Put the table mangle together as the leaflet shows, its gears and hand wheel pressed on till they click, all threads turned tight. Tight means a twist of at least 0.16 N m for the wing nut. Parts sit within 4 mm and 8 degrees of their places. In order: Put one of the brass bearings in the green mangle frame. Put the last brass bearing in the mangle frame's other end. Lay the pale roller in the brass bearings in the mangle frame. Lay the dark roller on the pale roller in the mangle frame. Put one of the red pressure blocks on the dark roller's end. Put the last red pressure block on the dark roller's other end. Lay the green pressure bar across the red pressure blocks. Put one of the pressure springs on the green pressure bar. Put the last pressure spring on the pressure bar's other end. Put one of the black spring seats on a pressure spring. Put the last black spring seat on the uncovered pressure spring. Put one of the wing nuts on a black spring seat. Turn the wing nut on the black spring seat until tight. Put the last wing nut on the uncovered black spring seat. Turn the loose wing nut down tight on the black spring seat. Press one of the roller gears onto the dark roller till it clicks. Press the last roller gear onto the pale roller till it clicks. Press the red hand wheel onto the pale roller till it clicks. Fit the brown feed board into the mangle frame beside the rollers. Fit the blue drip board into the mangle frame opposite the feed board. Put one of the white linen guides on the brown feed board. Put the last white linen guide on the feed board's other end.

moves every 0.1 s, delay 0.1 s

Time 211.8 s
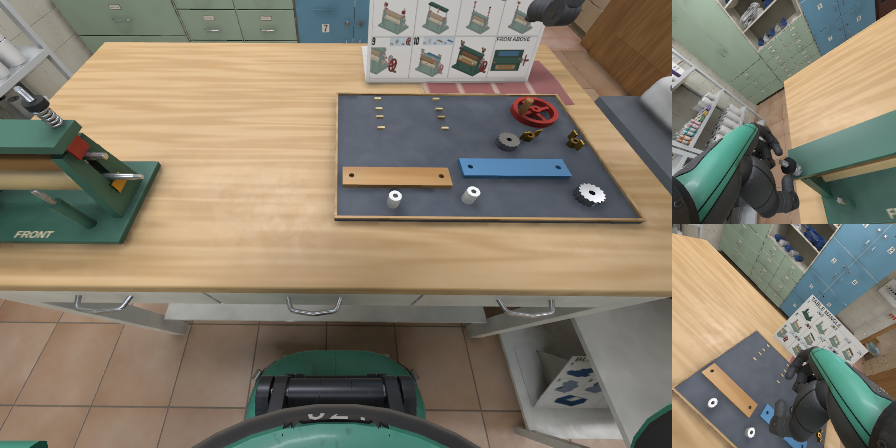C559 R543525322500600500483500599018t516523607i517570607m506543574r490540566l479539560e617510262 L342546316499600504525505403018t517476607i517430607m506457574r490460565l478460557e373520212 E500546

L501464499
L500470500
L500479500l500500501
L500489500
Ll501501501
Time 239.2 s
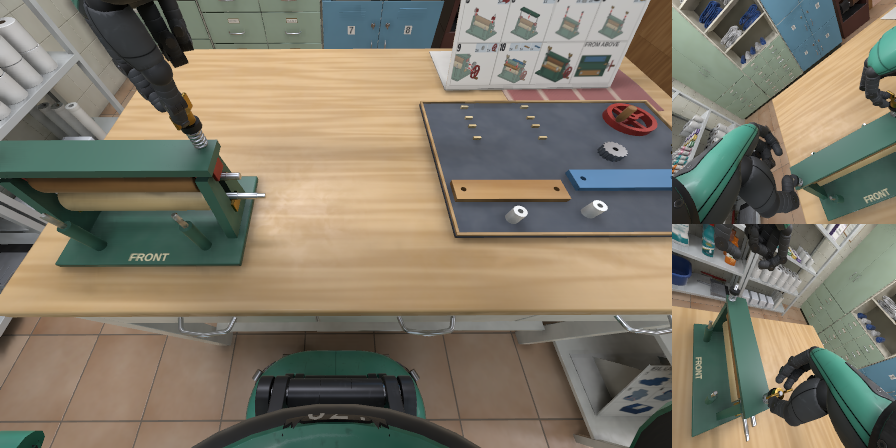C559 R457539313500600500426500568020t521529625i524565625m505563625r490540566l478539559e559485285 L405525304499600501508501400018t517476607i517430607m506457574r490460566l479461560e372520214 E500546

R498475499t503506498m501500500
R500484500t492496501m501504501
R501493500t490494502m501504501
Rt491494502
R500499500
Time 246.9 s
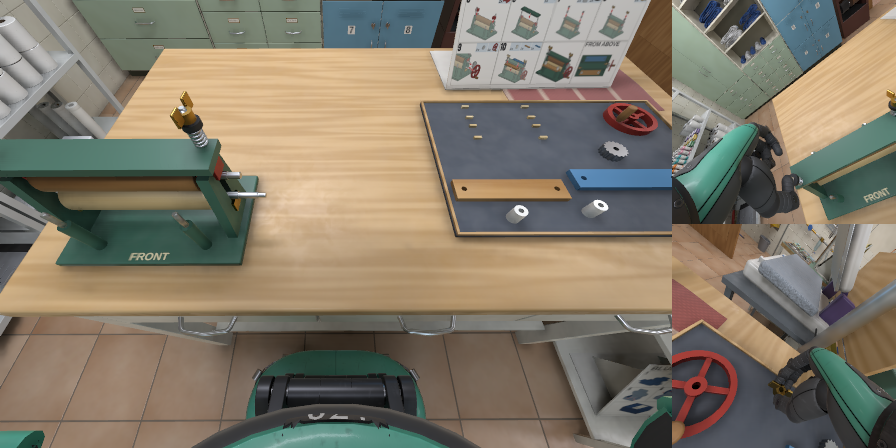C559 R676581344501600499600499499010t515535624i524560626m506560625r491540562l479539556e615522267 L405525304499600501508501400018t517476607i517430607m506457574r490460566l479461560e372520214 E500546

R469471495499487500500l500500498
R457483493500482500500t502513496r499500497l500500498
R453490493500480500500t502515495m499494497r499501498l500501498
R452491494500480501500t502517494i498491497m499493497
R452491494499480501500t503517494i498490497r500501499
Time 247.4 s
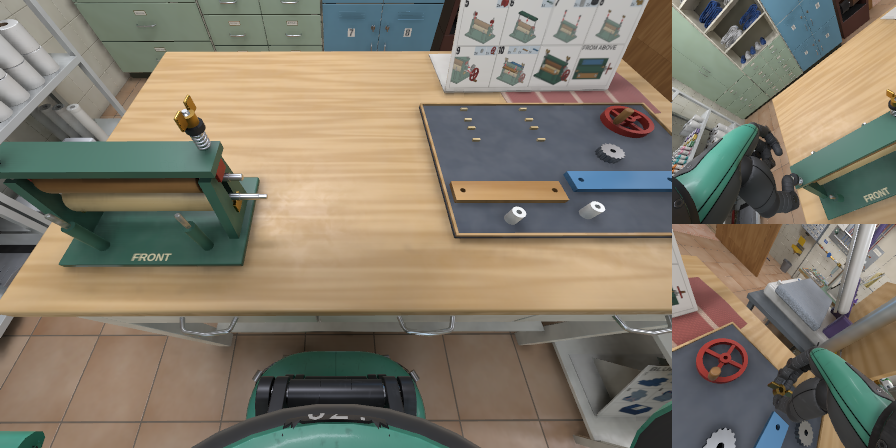C559 R660568343502600500597498523010t514535625i524560626m506560625r490540558l479540553e623518252 L405526304499600501508501400018t517476607i517430607m506457574r490460566l479461560e373520214 E500546

R452491493499480501500r500501499l500501499
R452491493499480501500r500501499
R452491493500480501500
R452492493500480501500
R452492493499480501500i497489496r500501499l500501500
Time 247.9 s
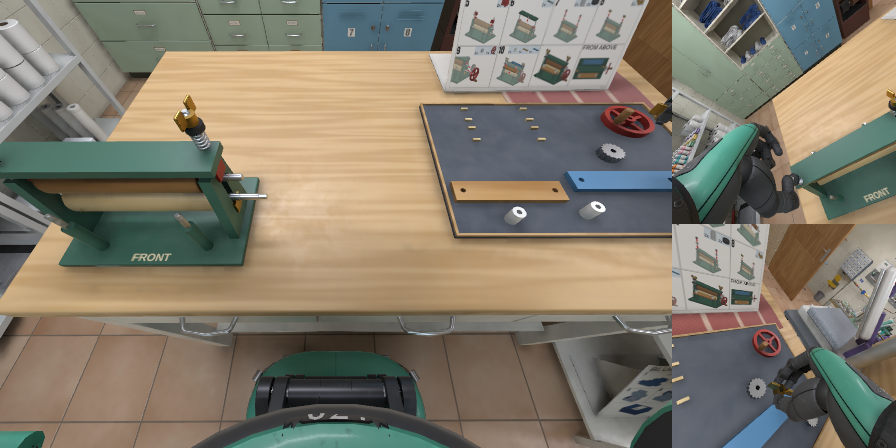C559 R635564340502600500583499556009t514536624i525560626m506560625r490541557l478541551e627522241 L405526304499600501508501400018t517476607i517430607m506457574r490460566l479461560e373520214 E500546

R452491494499480501500
R452492494499480500500
R452492494500480500500
R452492493500480501500
R453491493500480501500
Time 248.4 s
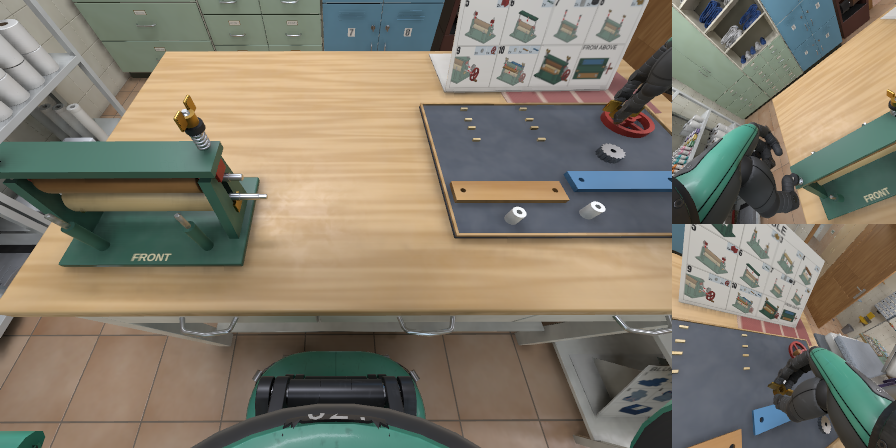C559 R610559337502600500558499581009t514536624i524560626m506560625r490542556l478542551e627523238 L405526304499600501508501400018t517476607i517430607m506457574r490460566l479461560e373520214 E500546

R453491493499479501500
R452491494499479501500
R452491494500480501500e497490508 Le501500500
R453491493500481501500e496488509
R453490493500480500500e496487510
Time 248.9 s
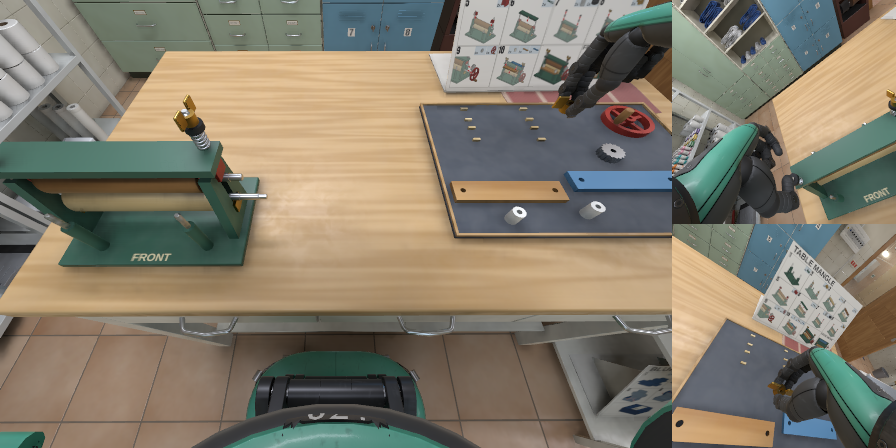C559 R587555334501600500528500596009t514536624i524560626m506560625r490542556l478542551e627520240 L405526304499600501508501400018t517476607i517430607m506457574r490460566l479461560e373520214 E500546

R453491494499480500500
R453490494500480501500
R453491493500480501500
R453491493500480501500
R453491494500481501500
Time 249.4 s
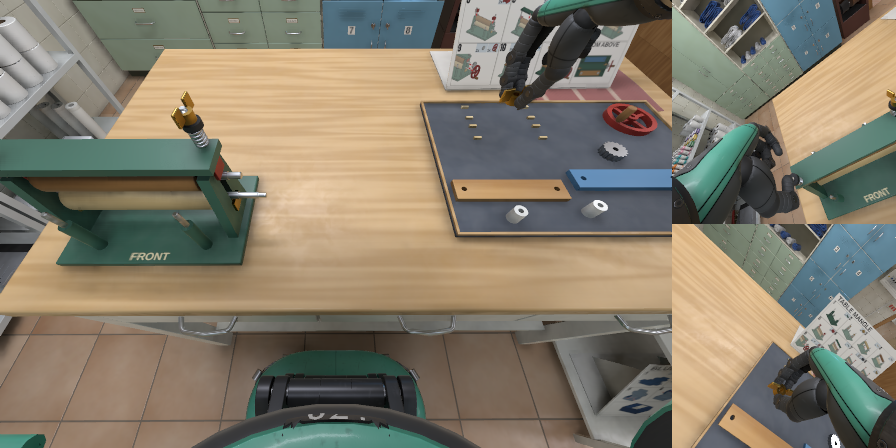C559 R560549330501600500489500599009t514536624i524560626m506560625r490542556l478542551e624513247 L405525304499600501508501400018t517476607i517430607m506457574r490460566l479461560e373519214 E500546

R453491494500481501500e487483520
R452491494500480500500e485481521 Le500501502
R453490494500480500500e483481521
R453491494499480501500
R453490494499480501500
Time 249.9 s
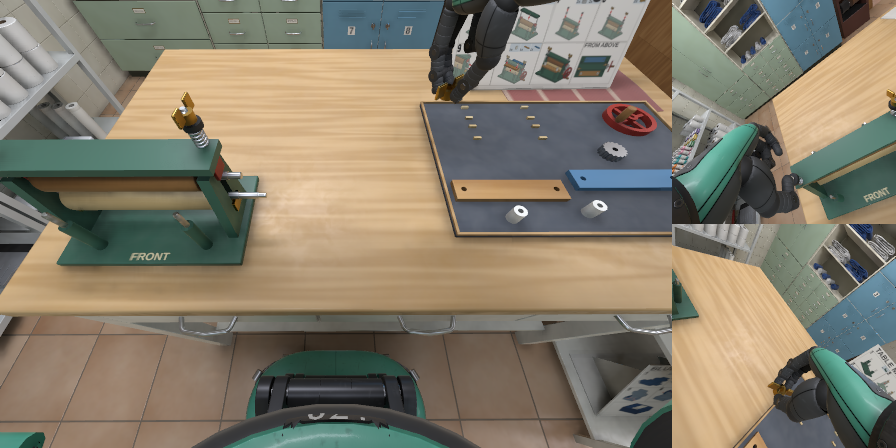C559 R535544327502600500454500589009t514536624i524560626m506560625r490542556l478542551e616504258 L405525304499600501508501400018t517476607i517430607m506457574r490460566l479461560e373519214 E500546

R453491494500480501500
R453491494500481501500
R453491493500481501500e473488523
R453491493500480501500
R453490494500480500500
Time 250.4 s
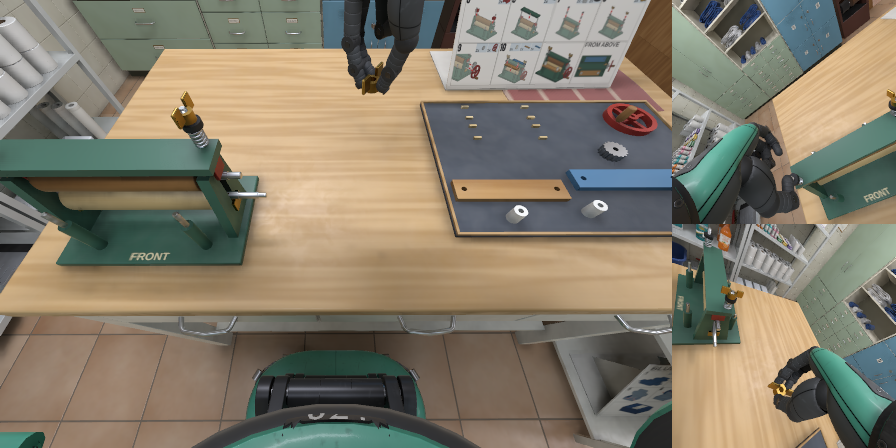C559 R510540324501600500426501567009t514536624i524560626m506560625r490542556l478542551e604497271 L405525304499600501508501400018t517476607i517430607m506457574r490460566l479461560e373519214 E500546

R453491494500480500500
R453491494500481501500e465498523
R453491494500481501500e463499521
R453491493500480501500e460501520
R455493493500481501500e461504518
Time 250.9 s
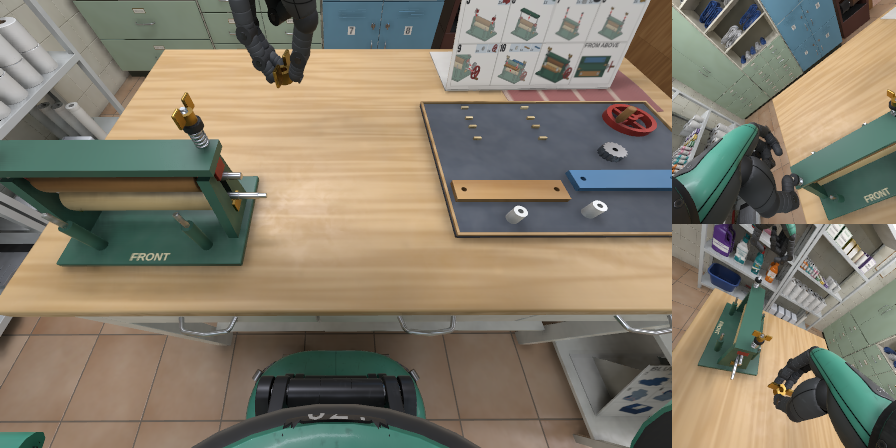C559 R485535321501600500407501536009t514536624i524560626m506560625r490542556l478542551e586495284 L405525304499600501508501400018t517476607i517430607m506457574r490460566l479461560e373519214 E500546

R458492494500483501500
R465493495500485501500
R474496496500489500500
R485497498500494500500
R494498499
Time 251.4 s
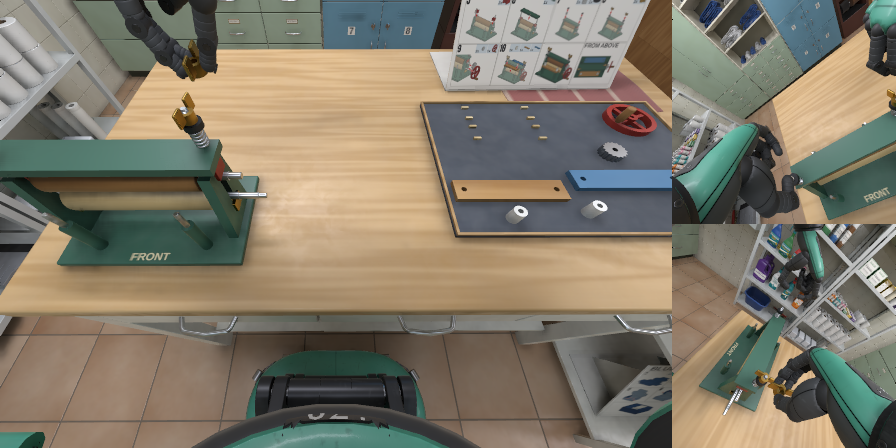C559 R465532318501600500400501508009t514536624i524560626m506560625r490542556l478542551e566498292 L405525304499600501508501400018t517476607i517430607m506457574r490460566l479461560e373519214 E500546

R499499500500499501500
hold
hold
Rt504516495i498488496r500501500
B500502500
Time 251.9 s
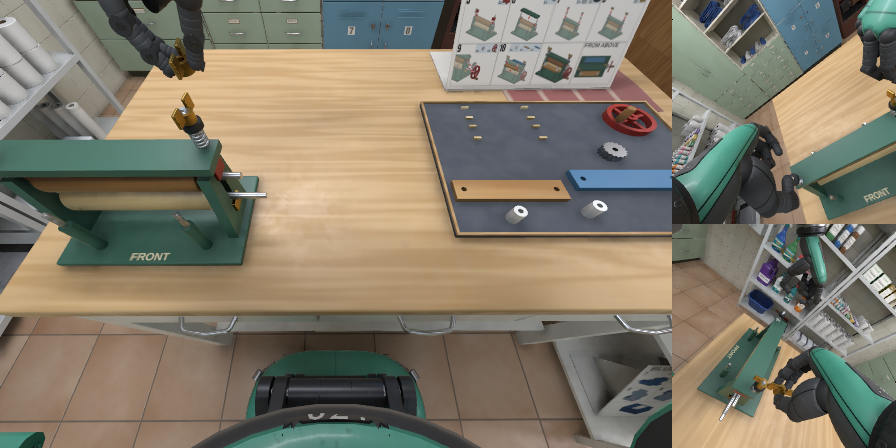C559 R463531318500600500400500505009t514536624i524560626m506560625r490542556l478542551e564498292 L405525304499600501508501400018t517476607i517430607m506457574r490460566l479461560e373519214 E500546

B499508500
B497516500
B496524500
Rt503511496i498491496m501497499 B495532500
B493539500
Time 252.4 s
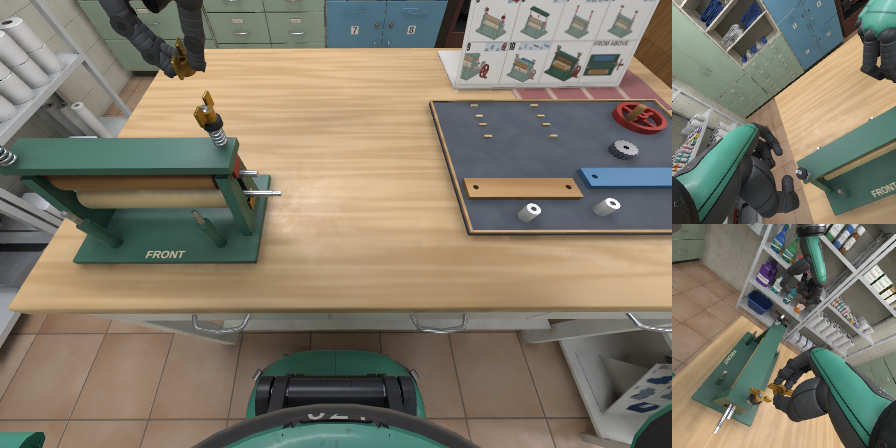C559 R463531318500600500400500505009t514536625i524559626m506559624r490543556l478542551e566498293 L405525304499600501508501400018t517476607i517430607m506457574r490460566l479461560e374519214 E500546

B492545501
Rt504512496i498492497 B492549501
B492551500
B491553500
B491553501
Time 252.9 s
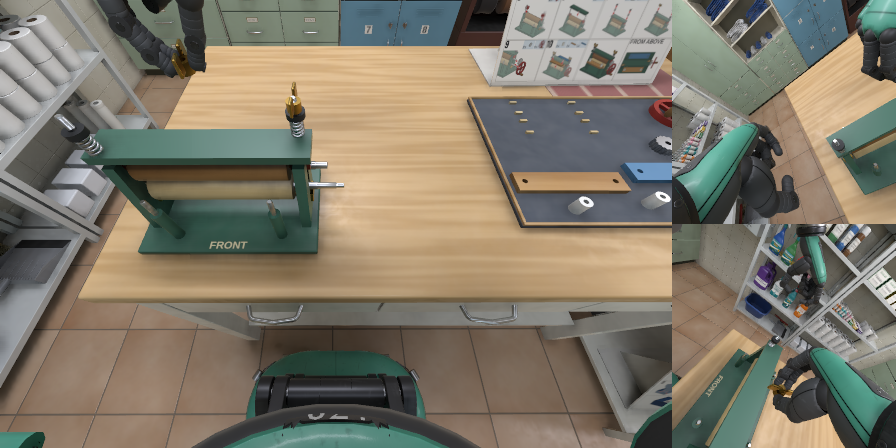C559 R463531318500600500400500505009t515535624i524559625m507560625r490543556l478542551e567498293 L405525304499600501508501400018t517476607i517430607m506457574r490460566l479461560e376519214 E500546

B491552501
B492548500
B493544500
B494538500
B495531500
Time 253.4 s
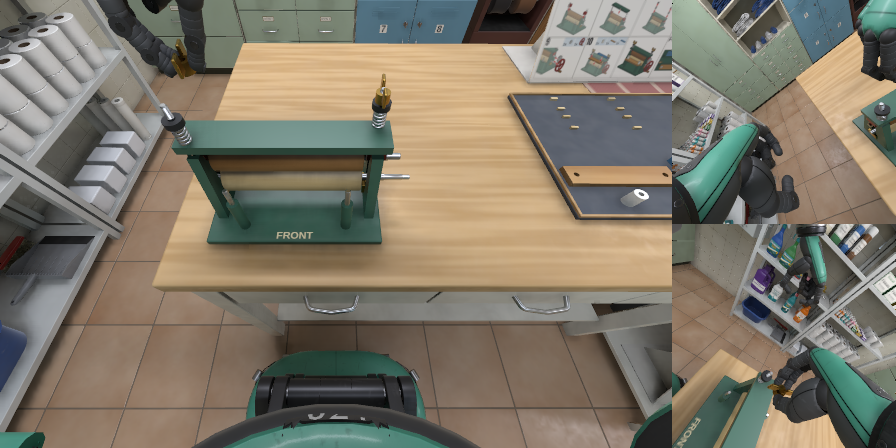C559 R463531318500600500400500505009t515535624i524559625m507560625r490543556l478542551e567498293 L405525304500600501508501400018t517476607i517430607m506457574r490460566l479461560e375519214 E500546

B496523500
B497515501
hold
hold
hold
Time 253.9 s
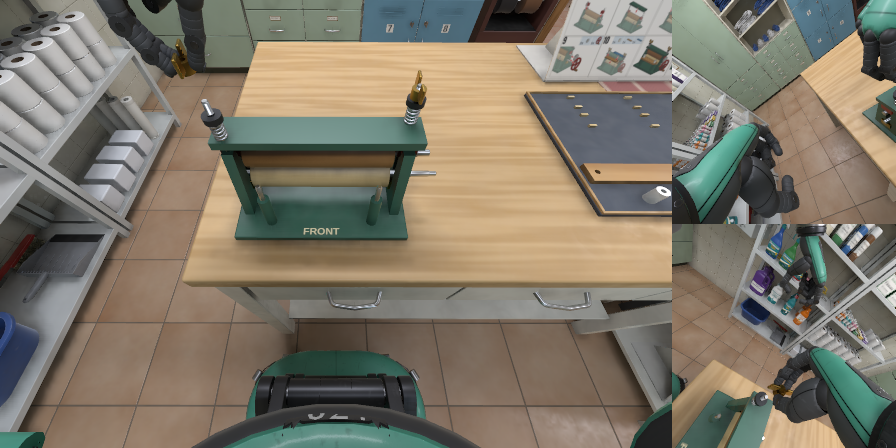C559 R463531318501600500400501505009t515535624i524559625m507560625r490543556l478542551e565498293 L405526304500600501508501400018t517476607i517430607m506457574r490460566l479461560e373519214 E500546

hold
hold
hold
hold
hold
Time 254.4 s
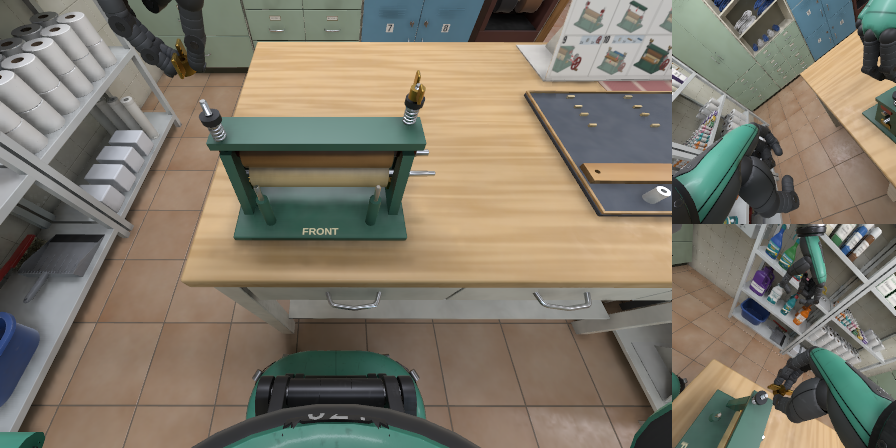C559 R463531318500600500400500505009t515535624i524559625m507560625r490543556l478542551e565498292 L405525304499600501508501400018t517476607i517430607m506457574r490460566l479461560e373519214 E500546

R510500504500505500500t503509498i498494498
R520500509500510501500t501503499i499498499m500499499
R531500515500515501500t500499500i500501500m500501500
R537500517500518501500t500499500i500501500m500502500e532494489
R539500518500520501500t500498500i500502500m500502500e533493486
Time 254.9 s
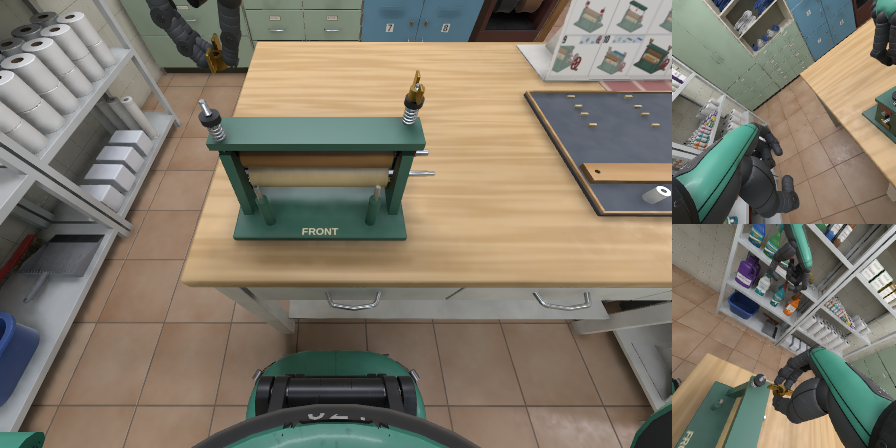C559 R472532323499600500402499521012t515533625i524560625m507560625r490543556l478542551e572498291 L405525304500600501508501400018t517476607i517430607m506457574r490460566l479461560e373519214 E500546

R539501518501520501500t500498500i500502500m500503500e532495485
R538501518501519501500t500494500i500506500m500506500r500499501l500499501e530497485
R539501518500519501500t500489500i500511500m500511501r500500503l500500503e528497484
R539500518500519501500t500485500i500515500m500515501r500499504l500499504
R539501518501520500500t500483500i500517500m500517500r500497505l501498506
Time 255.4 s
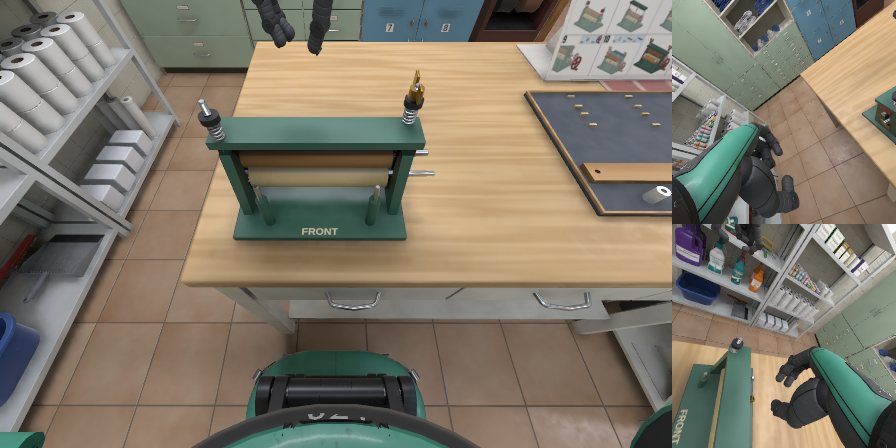C559 R493532332497600501416497554029t515525625i524569625m507570625r490543558l478542553e589496283 L405525304499600501508501400018t517476607i517430607m506457574r490460566l479461560e373519214 E500546

R538501518501520500500t500487500i500513500r500498506
R538501518501520500500l500500502
R538501518501519500500l500500502e516497485
R539501518501519500500r500500502
R539501518501519500500i499500500
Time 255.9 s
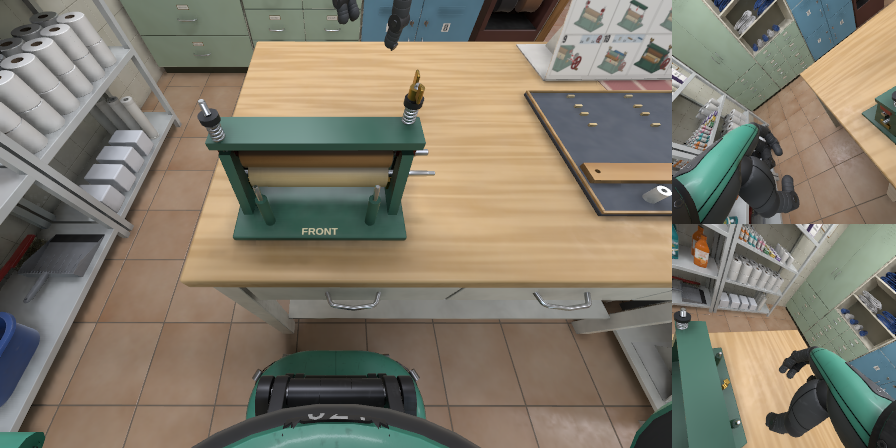C559 R513533342497600504441495580060t515510625i524584625m507584625r490540565l478540558e599496275 L405525304499600501508501400018t517476607i517430607m506457574r490460566l479461560e373519214 E500546

R539503518500520500500l501499501
R538504519501520500500
R538505519501520500500e509501491
R538507518501520500500e508501492
R538509518501519500500e507503494
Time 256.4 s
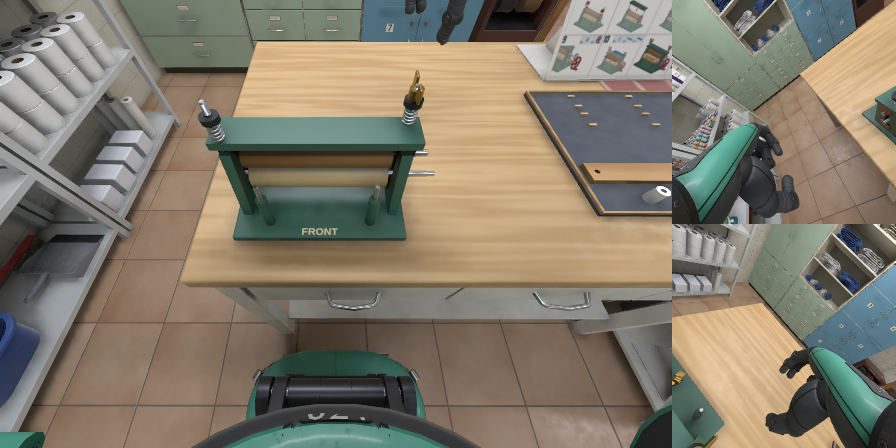C559 R532535350497600505470494595060t515509625i523584625m507584625r490540566l479539560e606497269 L405525304499600501508501400018t517476607i517430607m506457574r490460566l479461560e373519214 E500546

R538512518501519500500e506505496
R539514518501520499500e504503497
R538515518502520499500
R538516518502520500500
R538518518501520500500
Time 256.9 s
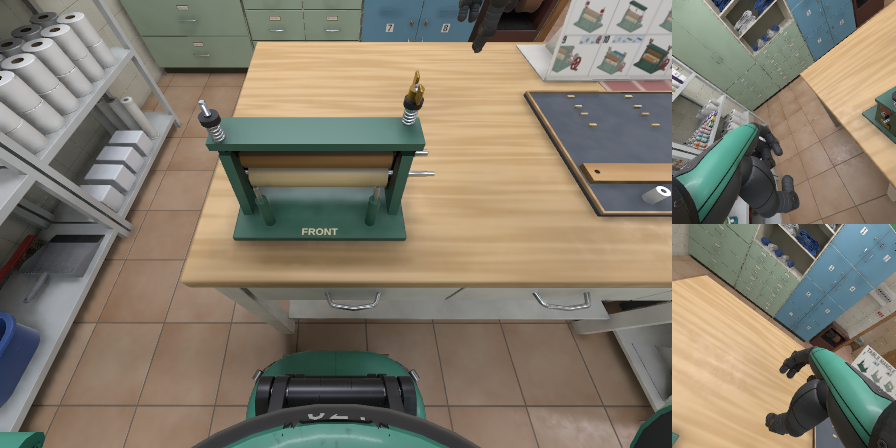C559 R554543361500600508509492599060t515509625i523584625m507584625r490540566l479539560e608499267 L405525304499600501508501400018t517476607i517430607m506457574r490460566l479461560e373519214 E500546

R538519519501519499500
R538519519501519499500e497504506
R538518518501520499500e495502507
R538517518501520499500e494504509
R538518518501520499500e493506511
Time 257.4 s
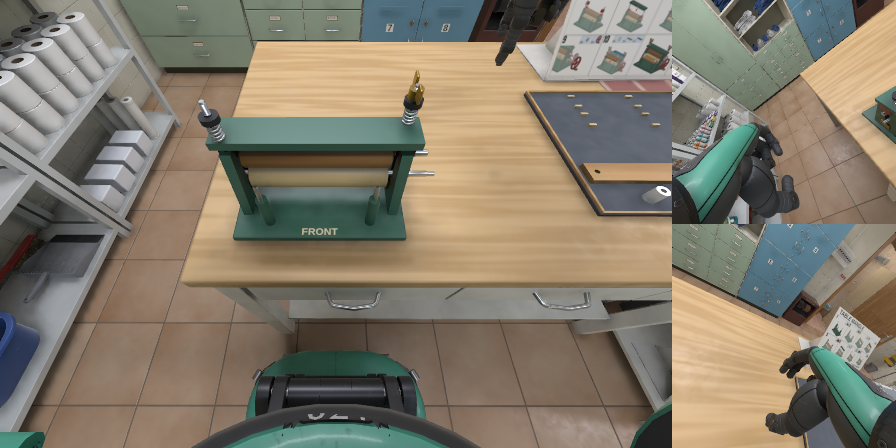C559 R575552370504600509543490590060t515509625i523584625m507584625r490540566l479539560e608502270 L405525304499600501508501400018t517476607i517430607m506457574r490460566l479461560e373519214 E500546

R538519519501519499500e490506514
R538519519501519499500e489508515
R537519519501520499500e486509517
R537518518501520499500e484509519
R535517517501518499500
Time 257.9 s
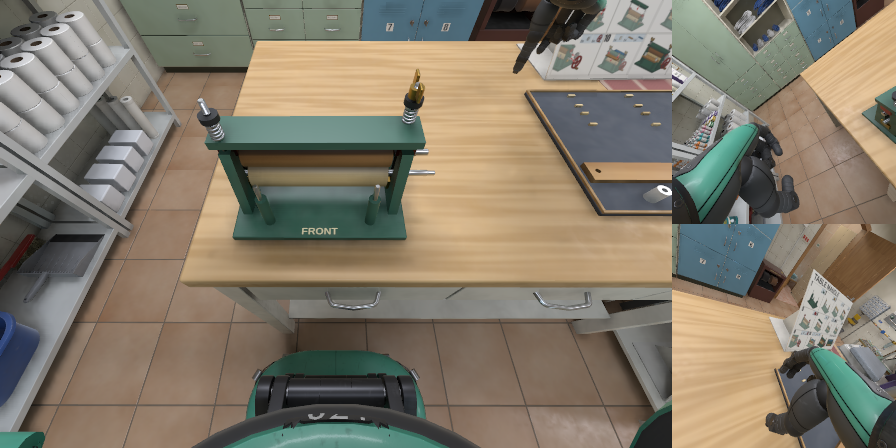C559 R595562380508599508572489569060t515509625i523584625m507584625r490540566l479539560e603505277 L405525304499600501508501400018t517476607i517430607m506457574r490460566l479461560e373519214 E500546

R531515515501516499500
R524512512501513499500
R517508509501509499500
R508504505501505499500
R502501501
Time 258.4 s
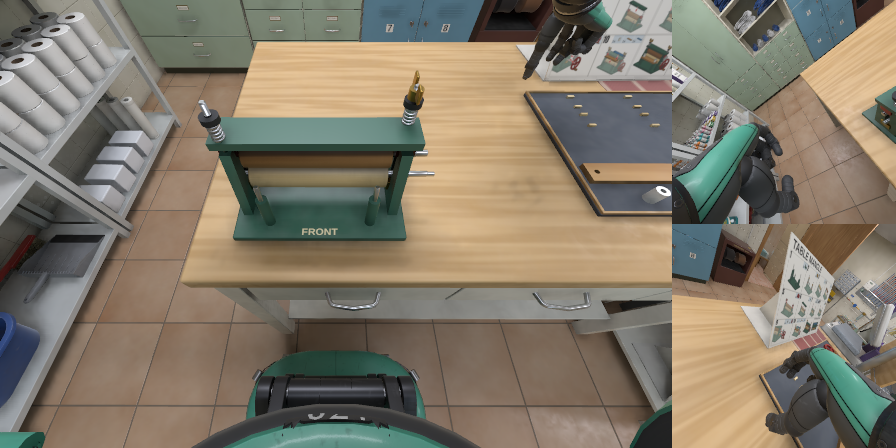C559 R609569386511599506586487550060t515509625i523584625m507584625r490540566l479539560e594512285 L405525304499600501508501400018t517476607i517430607m506457574r490460566l479461560e373519214 E500546

hold
hold
hold
B502492500
B505478500
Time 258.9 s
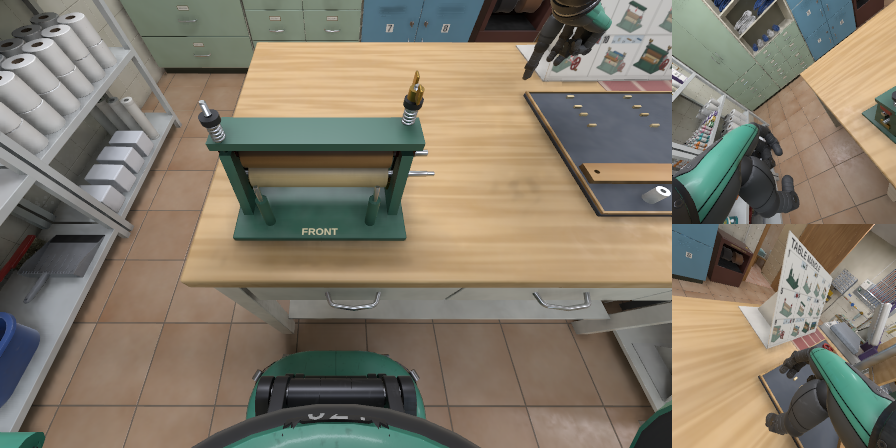C559 R609569386512599507586486549060t515509625i523584625m507584625r490540566l479539560e594512286 L405525304499600501508501400018t517476607i517430607m506457574r490460566l479461560e373519214 E500546

B508463500
B510452499
B512445498
B512444499
B511448500
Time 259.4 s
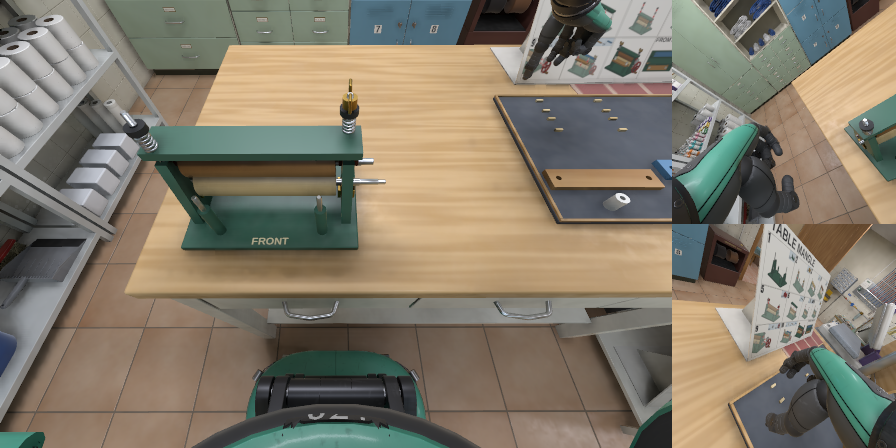C559 R609569386512599507586486549060t515509625i523584625m507584625r490540566l479539560e590512285 L405525304499600501508501400018t517476607i517430607m506457574r490460566l479461560e369519213 E500546

B509456500
B507469499
B503484499
hold
hold
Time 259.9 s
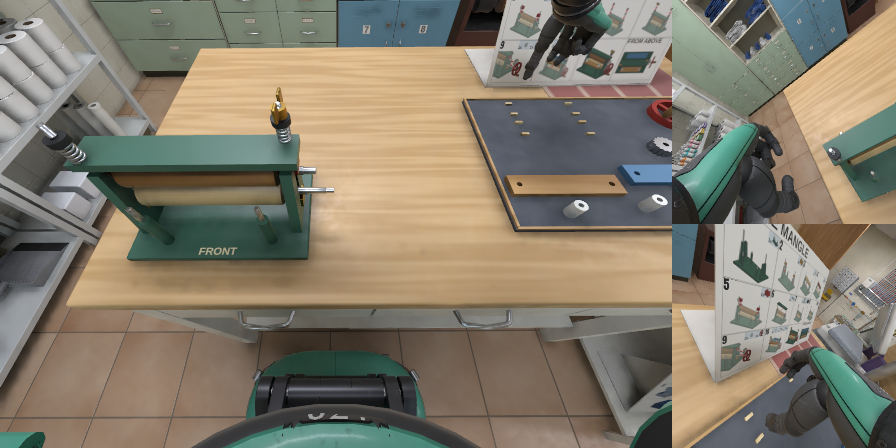C559 R609570386511599507586487549060t515509625i523584625m507584625r490540566l479539560e592512286 L405525304499600500508500400018t517476607i517430607m506457574r490460566l479461560e371519213 E500546

R498497499
hold
hold
hold
hold
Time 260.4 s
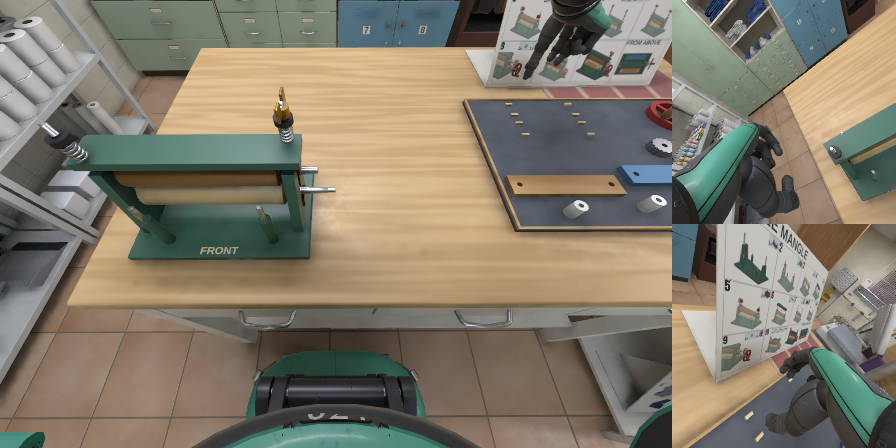C559 R609569386512599507586487549060t515509625i523584625m507584625r490540566l479539560e593512286 L405525304499600501508501400018t517476607i517430607m506457574r490460566l479461560e372519214 E500546

R500507506
R502518514
R503526518
R503526518
R502522512501500499500
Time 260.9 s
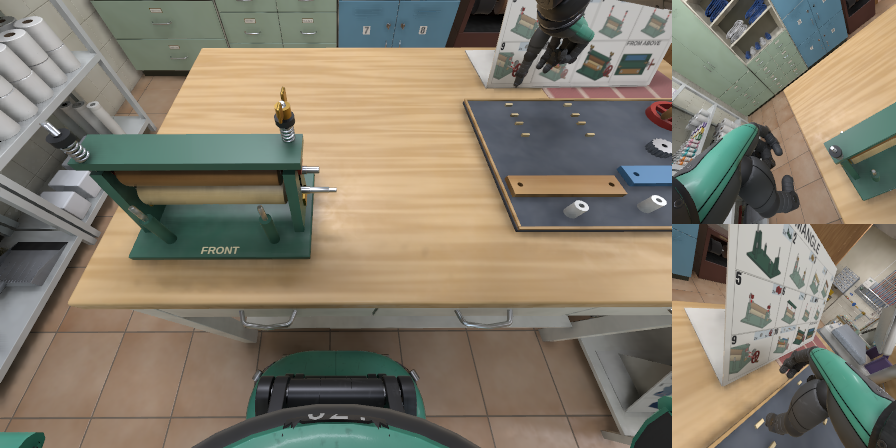C559 R610577392512599506586487549060t515509625i523584625m507584625r490540566l479539560e588518290 L405525304499600501508501400018t517476607i517430607m506457574r490460566l479461560e373519214 E500546

R501517506
R500509502
hold
hold
hold
hold
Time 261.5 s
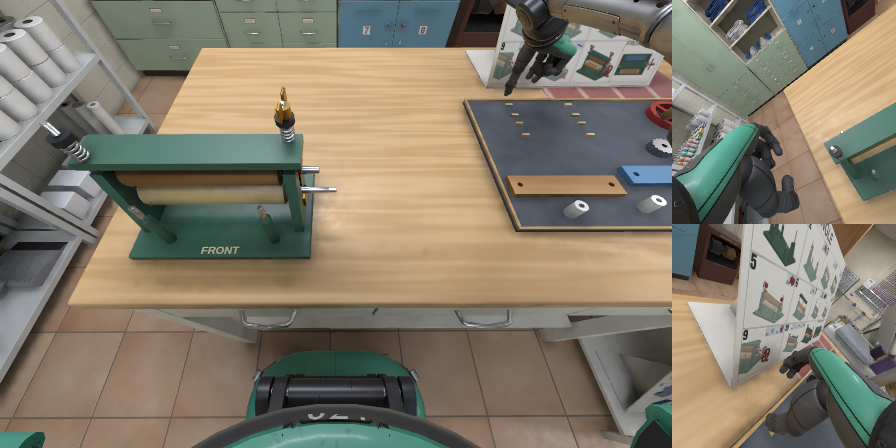C559 R610583394513599507586486549060t515509625i523584625m507584625r490540566l479539560e583525294 L405525304499600501508501400018t517476607i517430607m506457574r490460566l479461560e373519214 E500546

hold
R501499500
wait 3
R500504499
R501508498500499500500
R501507499
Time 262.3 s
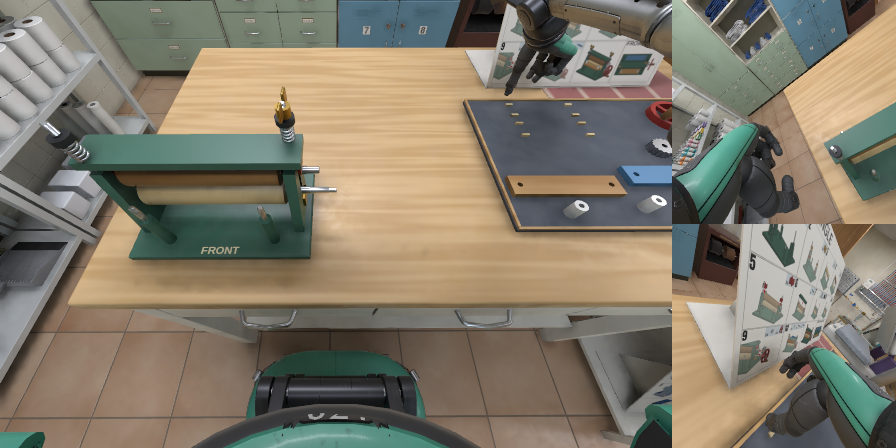C559 R610583394513599507586486549060t515509625i523584625m507584625r490540566l479539560e583525294 L405525304499600501508501400018t517476607i517430607m506457574r490460566l479461560e373519214 E500546

R501503499
R500501499
R501500498
R501500498
R501499498
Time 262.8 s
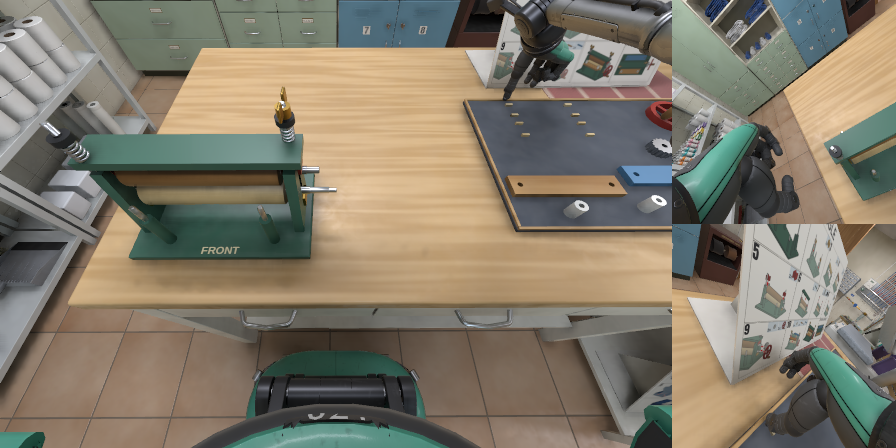C559 R611586394512599507585486550060t515509625i523584625m507584625r490540566l479539560e584525293 L405525304499600501508501400018t517476607i517430607m506457574r490460566l479461560e373519214 E500546

R501499498
R501499498
R501500498
R501500498
R501500497
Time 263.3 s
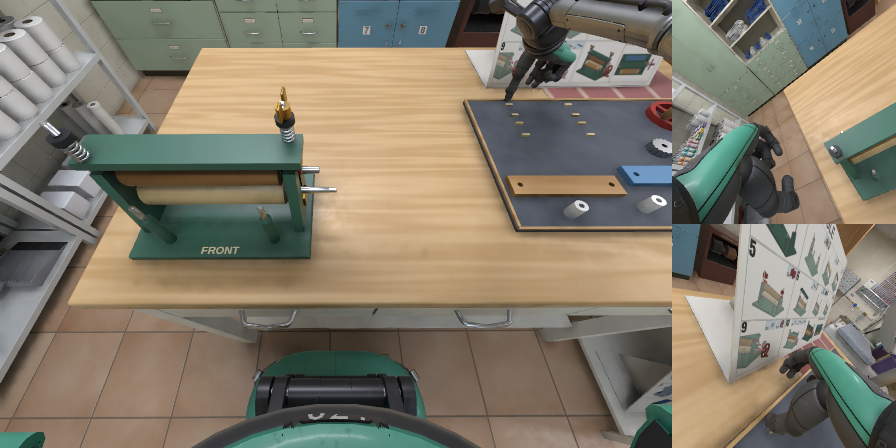C559 R611586393513599507585485550060t515509625i523584625m507584625r490540566l479539560e586524292 L405525304499600501508501400018t517476607i517430607m506457574r490460566l479461560e373519214 E500546

R501500497
R502500498
R501500498
R501500498
R501500498
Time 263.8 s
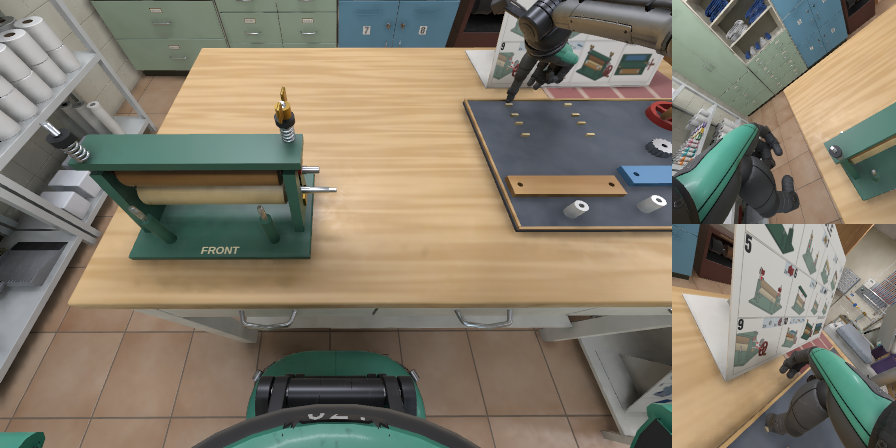C559 R612586392512599507585486550060t515509625i523584625m507584625r490540566l479539560e588524291 L405525304499600501508501400018t517476607i517430607m506457574r490460566l479461560e373519214 E500546

R502501498
R502501498
R501501497
R501502497
R502502498t500499499
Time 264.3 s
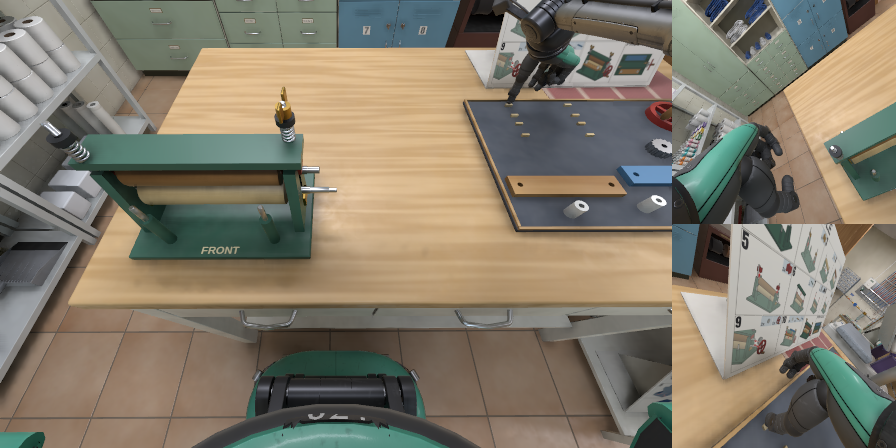C559 R612586391512599507585486550060t515510625i523584625m507584625r490540566l479539560e589523290 L405525304499600501508501400018t517476607i517430607m506457574r490460566l479461560e373519214 E500546

R502502498499500500500t499499499
R502502496
R503502494500500500500
R504500494t498499500e507493496
R504498494t497499500
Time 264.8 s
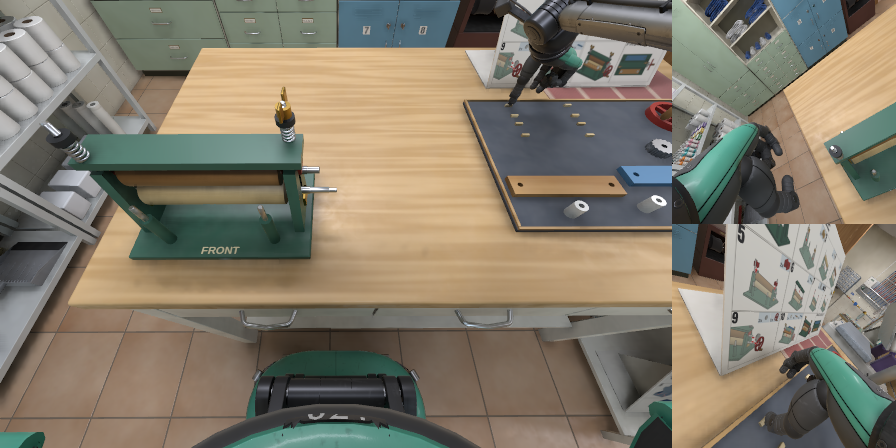C559 R613586389512599507586486550060t517510624i523584625m507584625r490540566l479539560e591523289 L405526304499600501508501400018t517476607i517430607m506457574r490460566l479461560e373519214 E500546

R501488496
R499477498t500500501
R497470498
R496470498
R497474498
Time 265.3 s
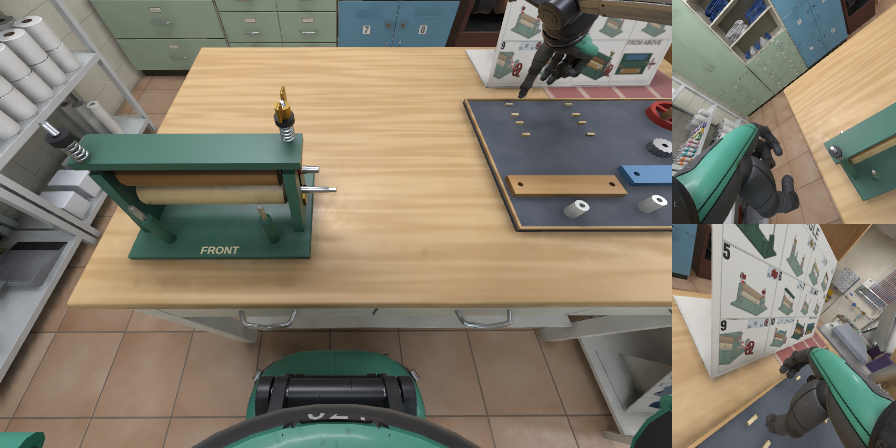C559 R614580387512599507586486550061t514509624i523584625m507584625r490540566l479539560e594517287 L405525304499600501508501400018t517476607i517430607m506457574r490460566l479461560e373519214 E500546

R498480499
R499488499
hold
hold
hold
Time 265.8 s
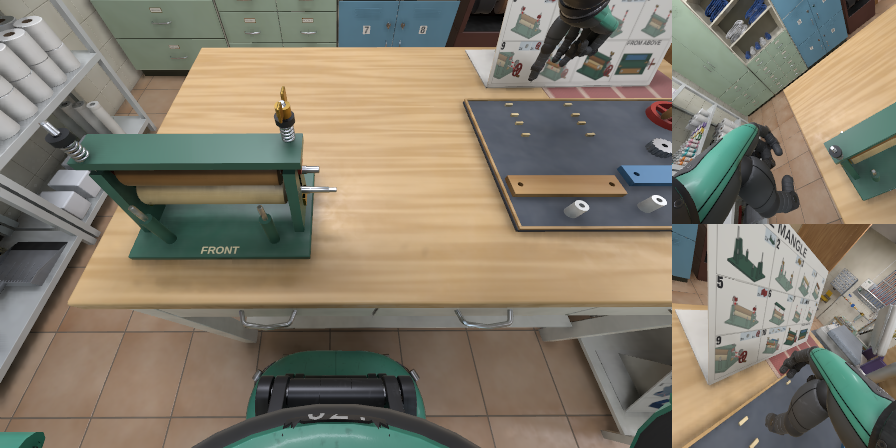C559 R613570386512599507586486550060t515509625i523584625m507584625r490540566l479539560e595514286 L405525304499600501508501400018t517476607i517430607m506457574r490460566l479461560e373519214 E500546

R493499498500495500500 L512499505500502500500
R484497496500490500500e509491492 L524499511500503500500
R477496494499486500500 L533499516500504500500
R472496493499483501500 L535498517500505500500
R470496492499481501500 L531499515500504500500
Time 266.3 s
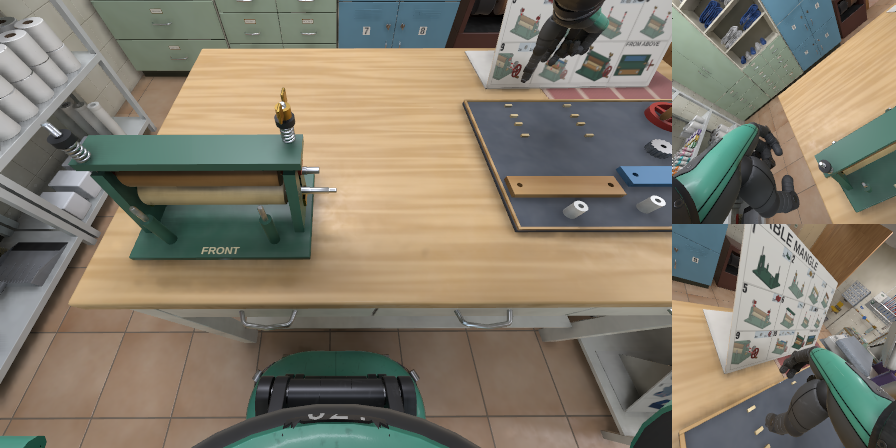C559 R605569385511599508577486563060t515509625i523584625m507584625r490540566l479539560e598511283 L415525309500600501503501400018t517476607i517430607m506457574r490460566l479461560e372521224 E500546

R469494493499481501500 L522499510500503500500
R469494492499481501500 L511499505
R469494492499481501500e509495491
R469495492499481501500e506495491
R469495492499481501500e506497493 L500500499
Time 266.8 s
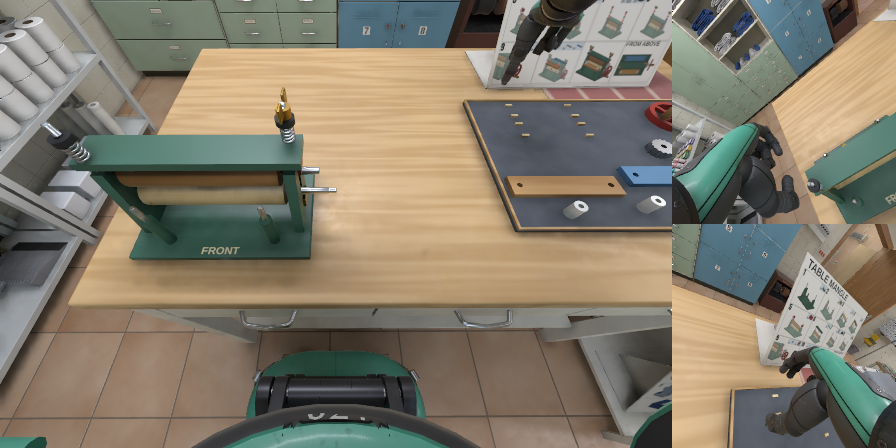C559 R589567381507599510551488585060t515509625i523584625m507584625r490540566l479539560e604509277 L423525313500600501499500400018t517476607i517430607m506457574r490460566l479461560e372524238 E500546

R469496492499481501500e505498494
R469495493499481501500
R469495493499481501500
R469495492499481500500
R469495492499481500500
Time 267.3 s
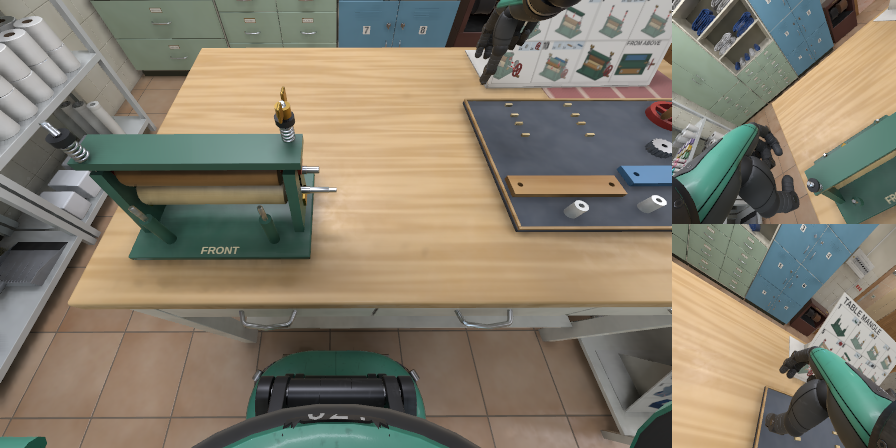C559 R572564378502600509519490598060t515509625i523584625m507584625r490540566l479539560e607508274 L423525312500600500499500400018t517476607i517430607m506457574r490460566l479461560e372523238 E500546

R469495492499481501500
R469495493499481501500
R469495493499481500500e496498503
R469495493499481500500e495497504
R469495492499481500500
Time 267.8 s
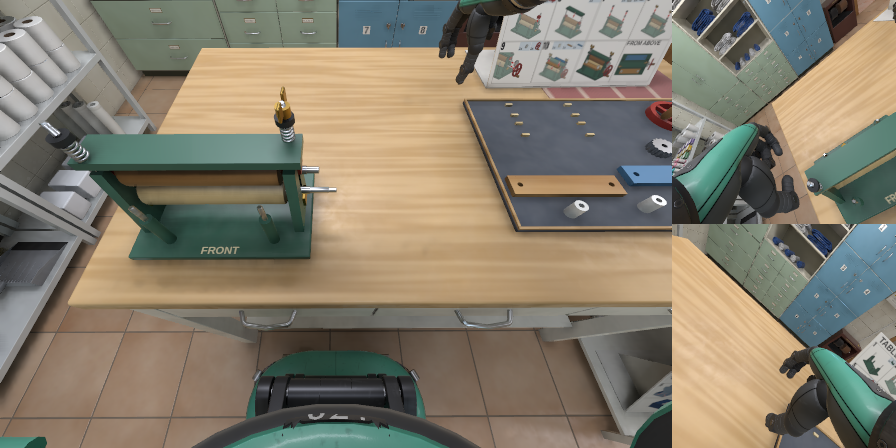C559 R555562374500600508484492598060t515509625i523584625m507584625r490540566l479539560e606508275 L423525312500600500499500400018t517476607i517430607m506457574r490460566l479461560e372523238 E500546

R469495492498481500500
R469495493499481500500
R469495493499481500500
R468495493499481500500
R469495493499481500500e488502511
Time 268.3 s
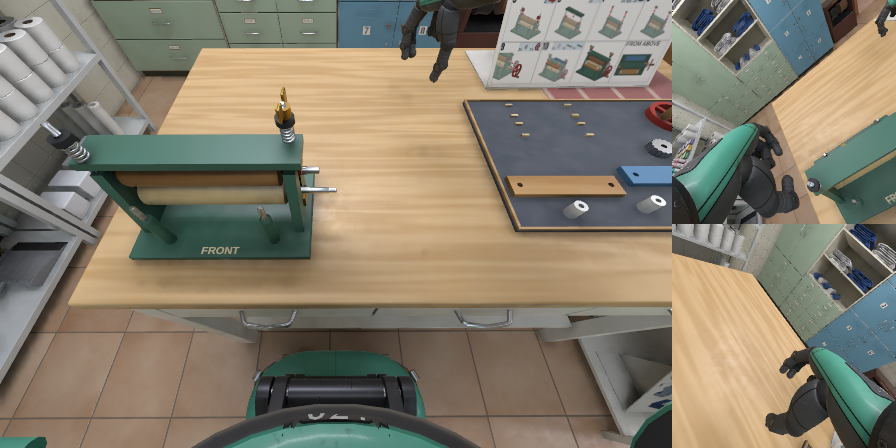C559 R539559370498600505451495587060t515509625i523584625m507584625r490540566l479539560e603509278 L423525313500600500499500400018t517476607i517430607m506457574r490460566l479461560e372523238 E500546

R469495492499481500500e487501511
R469495492499481500500e487502510
R469495493499482499500
R468495493500482499500
R468495492500481500500
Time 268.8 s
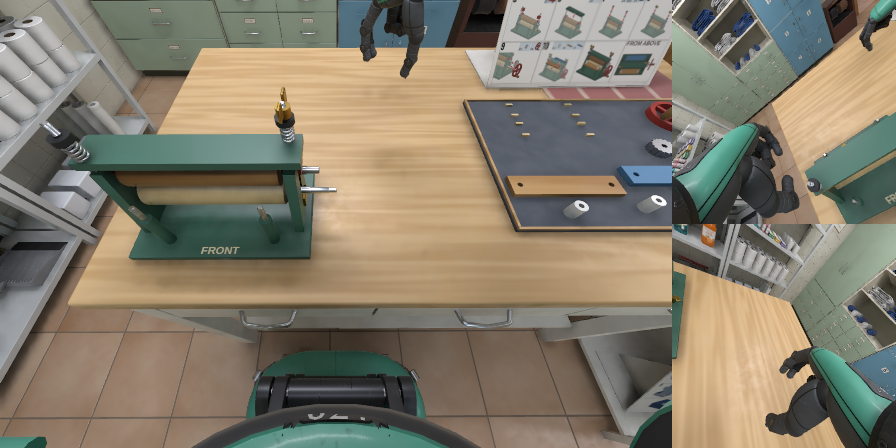C559 R522557366498600502425497566060t515509625i523584625m507584625r490540566l479539560e595510284 L423525312500600501499501400018t517476607i517430607m506457574r490460566l479461560e372523238 E500546

R469495492499481500500
R469495493499481499500
R468496493499481499500
R468495492500481499500e472501512
R468495492500481499500e470500511
